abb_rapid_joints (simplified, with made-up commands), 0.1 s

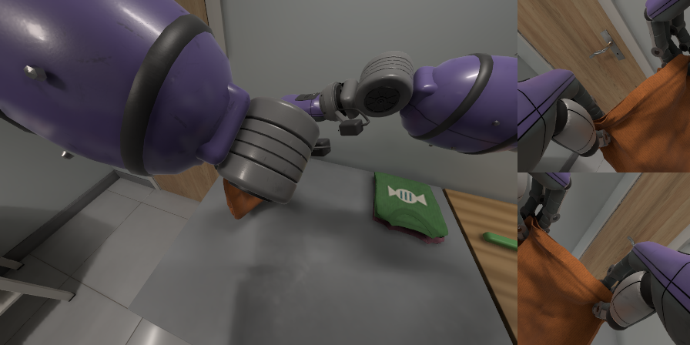R joints 110 68 -76 124 77 -43 16, 505 -128 1030, 23 21 -95, 67 67 31, 1, tips 17 43 122, 23 59 126, 4 57 126, -13 51 122. L joints 148 8 -108 127 66 -101 134, 440 -10 1033, 30 10 -95, -91 -29 -31, 0, tips 11 -44 122, 18 -57 126, 2 -57 126, -13 -50 122. Torso joints 403. Base. Head -11 47. Camera 174 -16 1283, 67 -14 -73, -20 -98 0
T_ROB_R: MoveAbsJ [109.6,67.6,-76.1,123.6,76.8,-42.9,16.0], v10, fine, tool0;
T_ROB_R: g_MoveTo 0.5;
T_ROB_R: Set_thumb [16.8,42.7,122.3];
T_ROB_R: Set_index [23.0,59.0,125.7];
T_ROB_R: Set_middle [3.9,57.5,125.5];
T_ROB_R: Set_ring [-12.8,51.4,121.5];
T_ROB_L: MoveAbsJ [147.7,7.7,-108.1,127.2,66.0,-101.3,134.3], v10, fine, tool0;
T_ROB_L: g_MoveTo 0.0;
T_ROB_L: Set_thumb [11.0,-44.0,122.2];
T_ROB_L: Set_index [17.7,-56.5,125.6];
T_ROB_L: Set_middle [2.5,-56.8,126.0];
T_ROB_L: Set_ring [-12.6,-49.8,121.9];
Set_torso [403.1];
Set_base [0.0,0.0,0.0];
Set_head [-11.4,47.0];

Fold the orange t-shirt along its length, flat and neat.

T_ROB_R: MoveAbsJ [108.9,68.7,-75.9,125.4,73.2,-41.8,19.6], v80, fine, tool0;
T_ROB_R: g_MoveTo 0.0;
T_ROB_R: Set_thumb [18.7,67.8,109.4];
T_ROB_R: Set_index [20.1,39.3,117.1];
T_ROB_R: Set_middle [4.5,48.0,120.9];
T_ROB_R: Set_ring [-12.8,51.3,121.5];
T_ROB_L: MoveAbsJ [148.1,8.3,-108.5,128.3,64.1,-100.6,133.5], v50, fine, tool0;
T_ROB_L: Set_thumb [19.5,-69.3,109.1];
T_ROB_L: Set_index [19.7,-36.6,117.2];
T_ROB_L: Set_middle [5.0,-45.8,121.0];
T_ROB_L: Set_ring [-12.6,-49.7,121.9];
Set_base [-0.1,0.0,0.0];
Set_head [-11.3,47.0];
